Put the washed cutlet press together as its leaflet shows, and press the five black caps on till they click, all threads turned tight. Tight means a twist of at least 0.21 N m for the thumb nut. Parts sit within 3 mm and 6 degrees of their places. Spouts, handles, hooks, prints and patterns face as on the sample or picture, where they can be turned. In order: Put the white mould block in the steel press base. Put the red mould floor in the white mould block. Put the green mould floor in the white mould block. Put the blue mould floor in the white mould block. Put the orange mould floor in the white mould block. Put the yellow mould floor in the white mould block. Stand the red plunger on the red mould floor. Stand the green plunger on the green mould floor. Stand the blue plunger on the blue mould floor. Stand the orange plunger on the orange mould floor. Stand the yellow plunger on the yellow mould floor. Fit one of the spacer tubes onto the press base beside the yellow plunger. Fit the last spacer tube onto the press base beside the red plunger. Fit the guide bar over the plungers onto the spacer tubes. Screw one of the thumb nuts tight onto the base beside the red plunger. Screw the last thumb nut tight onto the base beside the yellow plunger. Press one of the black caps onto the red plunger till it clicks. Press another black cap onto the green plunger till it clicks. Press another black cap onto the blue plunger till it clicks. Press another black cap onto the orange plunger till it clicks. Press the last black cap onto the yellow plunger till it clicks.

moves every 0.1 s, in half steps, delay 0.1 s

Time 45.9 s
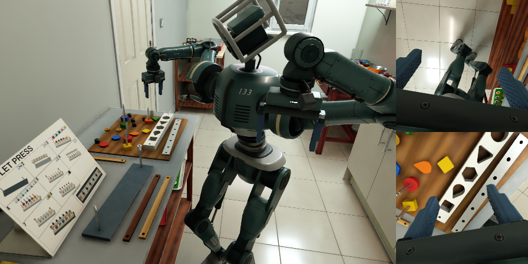C528 R448632596497600507583498555069e517576623 L556583393501600500405500530110e622562401

R502550452496534500500e468506502
R504558452496536498500e465506504
R507562463496536498500e469506502
R510566483496536500500e486498500
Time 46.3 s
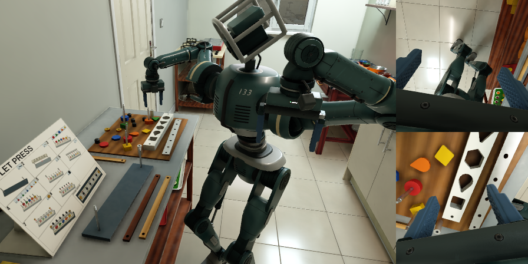C528 R448643586500600505594499533069e510577623 L556583393501600500405500530110e622562401

R514566504496536500500e500492500
R515562524496536500500
R514558538496536502500
R515556544496536502500
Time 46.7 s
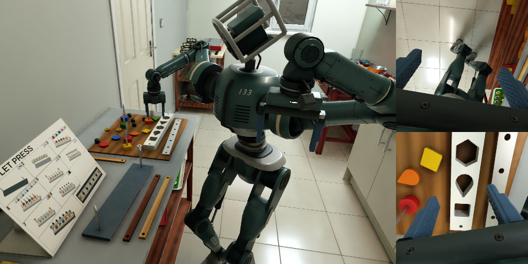C528 R451658588501600502600499506069e511576623 L555583393501600500405500530110e622562401

R513556542496534502500
R508548531498522502500e512518503
R506538517500510500500
R503522506500504500500
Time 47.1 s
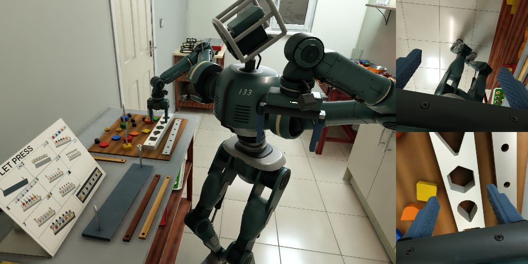C528 R454669596500600500599500486069e513579624 L555583393501600500405500530110e622562401

hold
hold
hold
hold
R500512504
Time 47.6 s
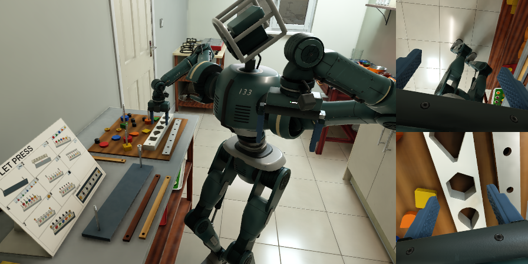C528 R454671596500600500599500485069e513579624 L556583393501600500405500530110e622562401

R501526506500502500500
R500536504
R500540502
R500534500
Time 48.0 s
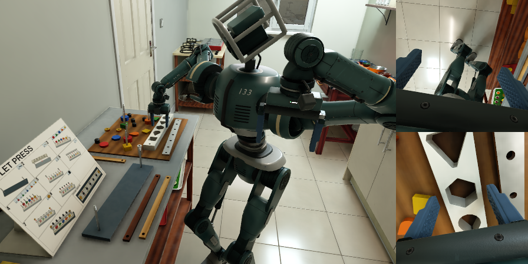C528 R454677597500600500599500484069e510581624 L556583393501600500405500530110e622562401

R500522500
R500510500
R500504500
hold
